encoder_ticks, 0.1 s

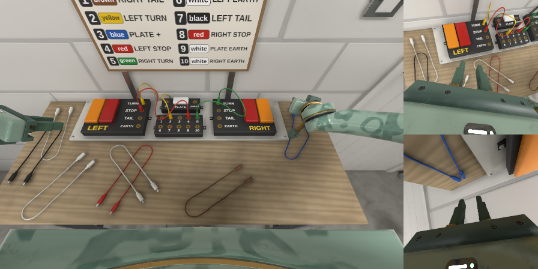R joints 70 54 -105 95 22 -63 -53, 569 -371 93, 77 -25 -59, 35 94 5, 26. L joints 56 100 -74 127 87 -38 18, 390 396 215, 55 -25 -79, -42 -91 0, 26. Torso joints 431. Base. Head 0 57. Camera 107 0 605, 54 0 -84, 0 -100 0
2848,2664,853,3126,2303,1330,1440,26,2690,3183,1205,3489,3034,1616,2247,26,431,0,0,2048,2049,2700

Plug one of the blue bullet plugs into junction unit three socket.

2825,2659,834,3068,2211,1399,1422,26,2690,3183,1204,3488,3035,1617,2246,26,431,0,0,2048,2049,2700
